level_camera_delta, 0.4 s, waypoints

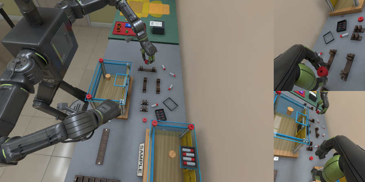R -101 580 257, 5 100 8, 51 -9 85, 33, tips 14 22 124, 23 71 125, 7 71 125, -10 40 66, -22 39 60. L 86 698 700, 1 100 1, -72 0 69, 20, tips 15 -26 124, 25 -61 127, 7 -61 125, -10 -43 56, -22 -42 51. Base. Camera 892, 2 83 55, 100 -3 0

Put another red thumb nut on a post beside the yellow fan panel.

R500500500t500500500i500500500m500500500r500500500l500500500 L408463478500515501485t502484496i497511497m500506498r500500500l500500500 B500500500
